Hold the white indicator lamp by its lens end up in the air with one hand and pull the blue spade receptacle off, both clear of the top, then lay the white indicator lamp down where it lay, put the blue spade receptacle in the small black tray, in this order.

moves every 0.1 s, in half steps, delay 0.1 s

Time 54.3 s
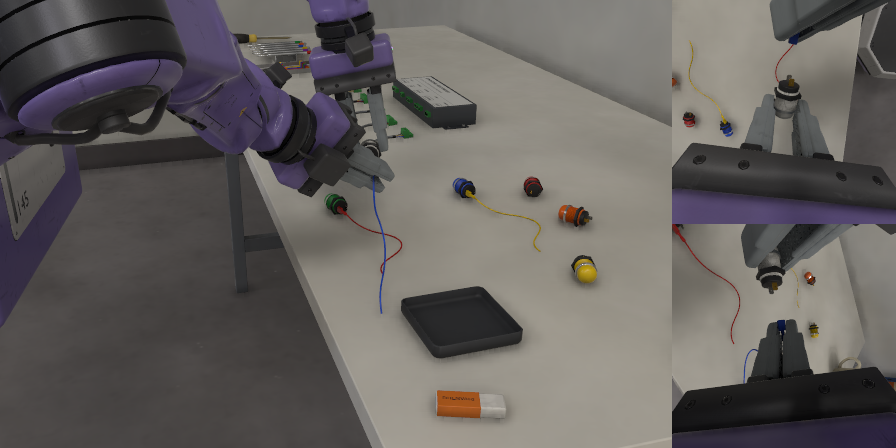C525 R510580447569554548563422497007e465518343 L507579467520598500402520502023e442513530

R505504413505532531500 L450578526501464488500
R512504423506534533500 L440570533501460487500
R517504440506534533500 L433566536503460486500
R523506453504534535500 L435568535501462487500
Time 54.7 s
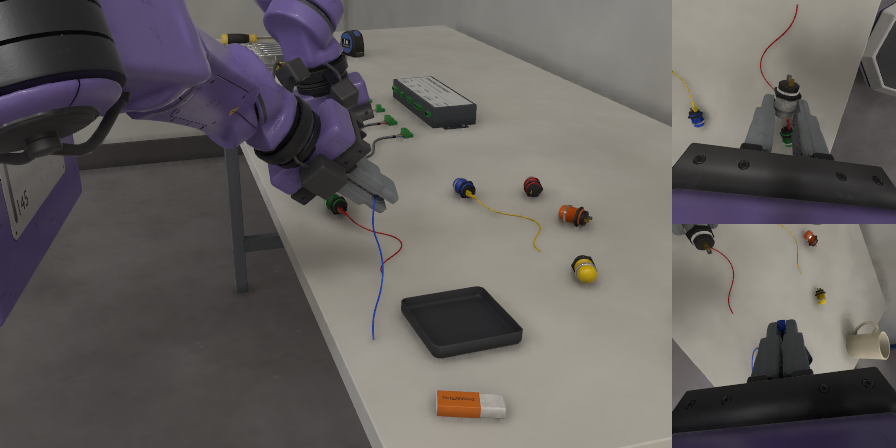C525 R511580432566564539573434483007e460517333 L499592471526596506405526483023e440515535

R526506465504534535500 L452572525500472491500
R530506474504534535500 L471566515500484496500
R532506484506534533500 L489552505
R535506489506534533500e516498528 L496534502500498500508
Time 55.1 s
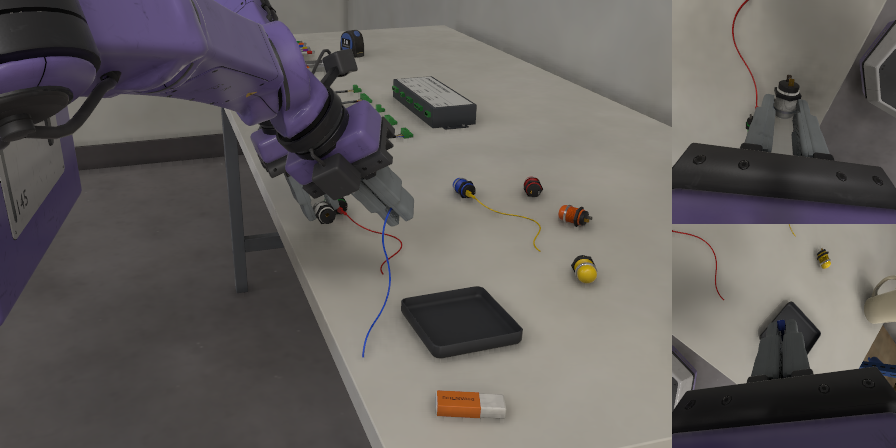C525 R515581425559576528580451465007e458515333 L490604476530595511412532466023e439518538

R533508490506534533500
R531512491506534533500 L500506500500500500510
R529516487506532533500 L500500500500500500504
R529522485506532533500
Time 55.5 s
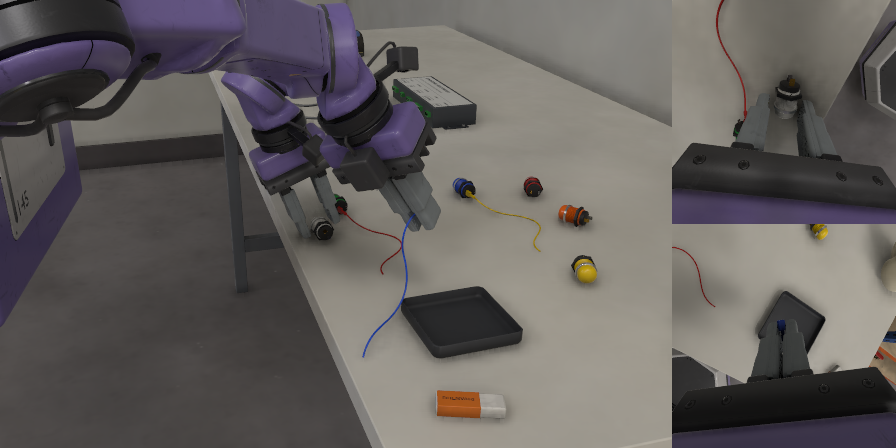C525 R521583423547586520579469447007e461515338 L490608476530595511412532465034e441519538

R527526482506532533500 L500500500500500500507
R524534481506534533500
R521540478506534533500
R517544475507532530500
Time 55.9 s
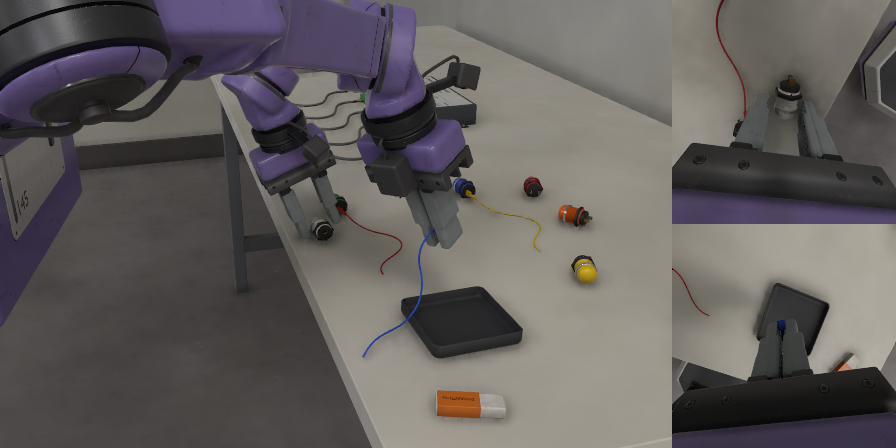C525 R525587421532593515572486432007e465517343 L490608476530595512412532465035e441519538

R513536479504524524500
R508526483503516516500
R505514491501510508500
R502506495502504504500
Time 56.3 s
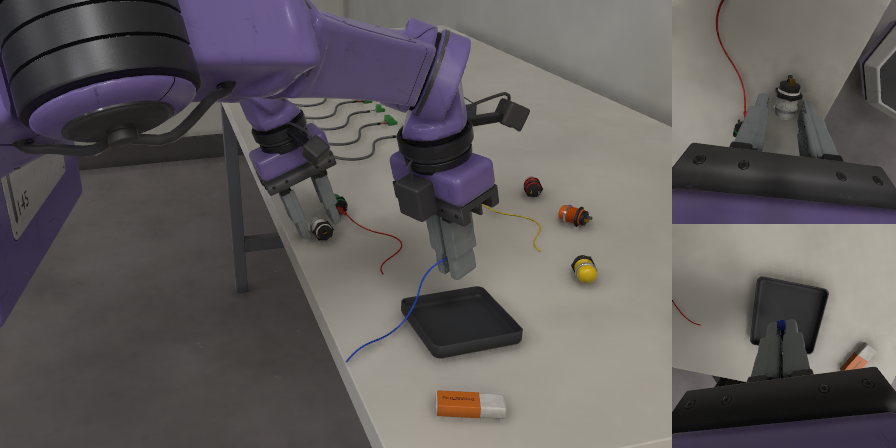C525 R528594417519597513561499421007e468520345 L490608476530595512412532465035e441519537

hold
hold
hold
R500510500 L496484500
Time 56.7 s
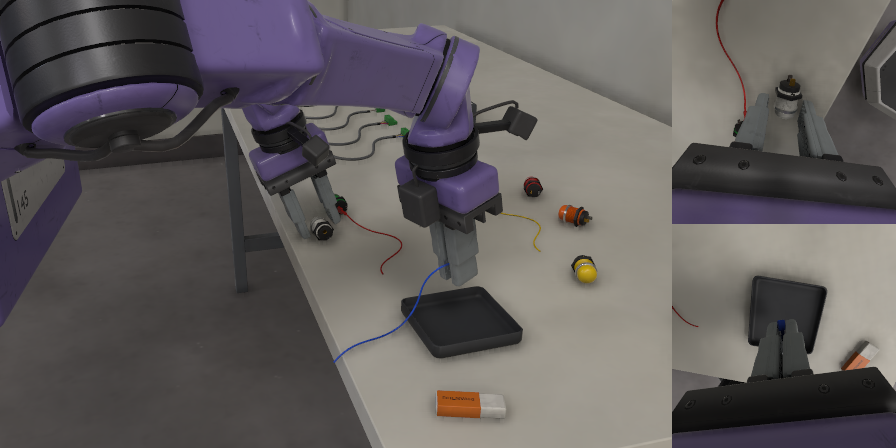C525 R528595416518597514559500420007e468521345 L490608476530595511412532465035e441519537

R500522500 L488466499500500500508
R501542497500502500500 L477434503
R500556496e513526501 L468412512500500500520
R500556496 L462400532
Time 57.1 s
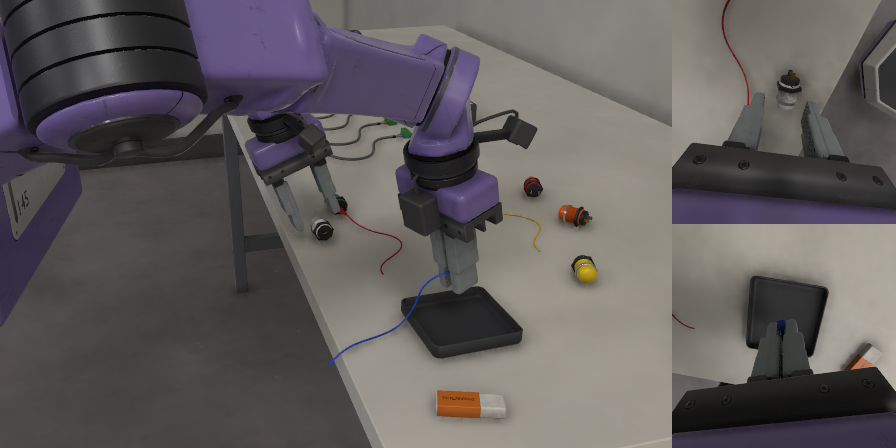C525 R529598416518597514559500419007e469522345 L488603476530595511412532465043e438517539

R501548497 L460404548500500500507
R500532500 L466424548
R500524500 L475448537
L487472521
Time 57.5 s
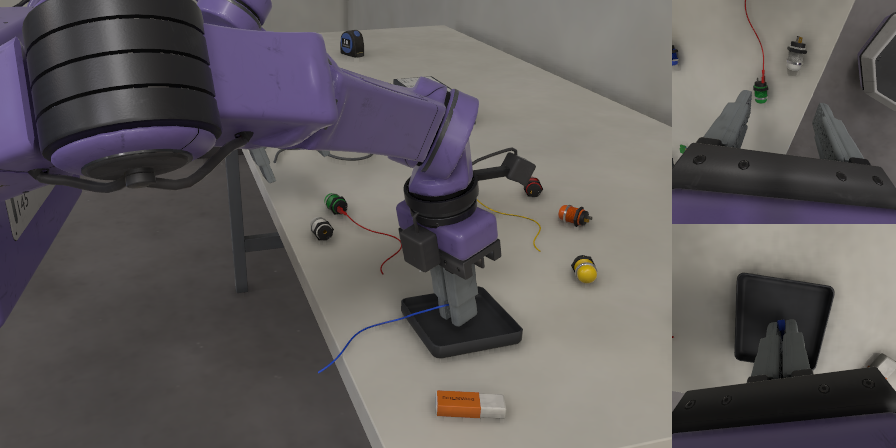C525 R529607416518597513559500419007e471526345 L482587482531594511412533465070e424514547

L495488509
hold
R500500500
hold
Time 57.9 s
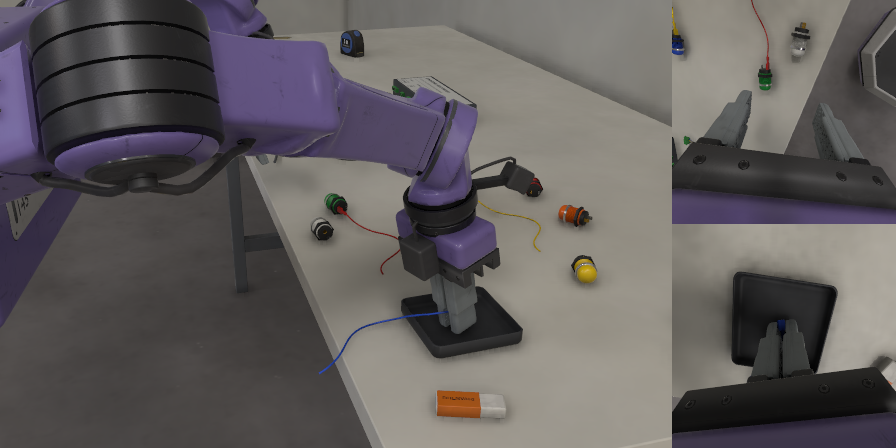C525 R529608415518597514559500419007e471526345 L480583485531595511412533465070e420515549

R498500501500500500519
R500500500
hold
hold
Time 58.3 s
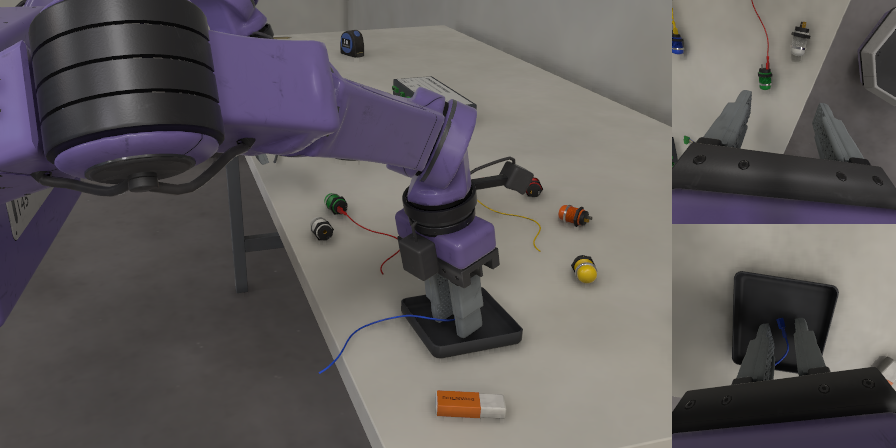C525 R529608416518597514559500419026e471526345 L480583485531595511412533465070e420515549

R500496500
R497484499
R494466496500500500509
R484434489
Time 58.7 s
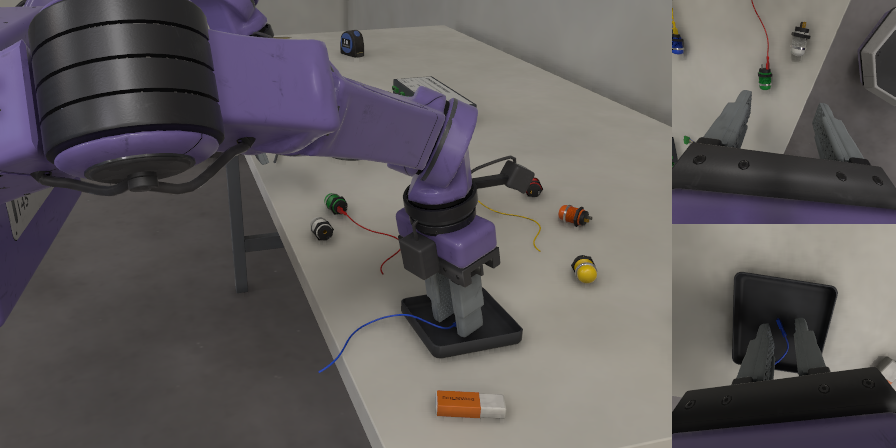C525 R529608416518597514559500419026e471526345 L480583485531595511412533465070e420515549

R476408484500500500526
R468390477e461456465
R465392474498500501510e458460464
R468412477
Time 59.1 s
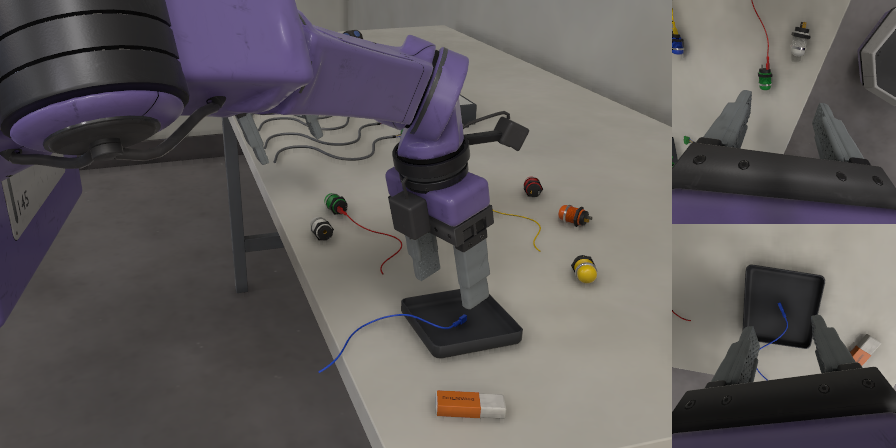C525 R525594413519597514559500419060e466520341 L480583485530595511412532465070e420515549

R478438484
R487466490
hold
R497496499
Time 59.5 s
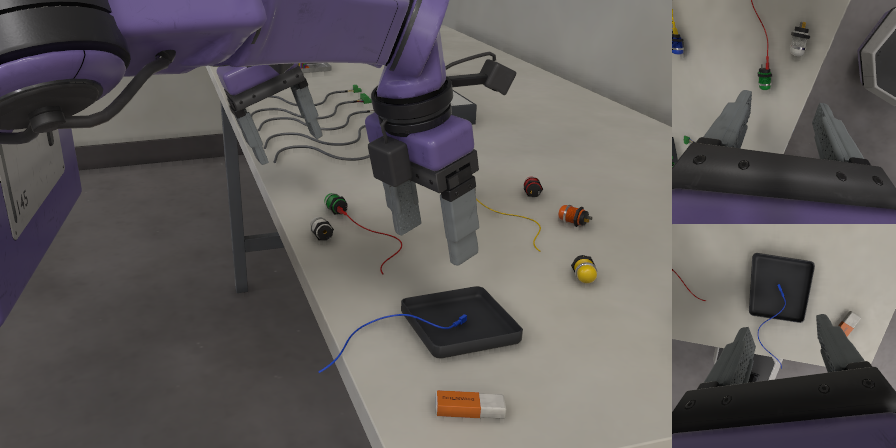C525 R521581410518597513559500419070e460515337 L480583485531595511412533465070e420515549

hold
hold
hold
hold
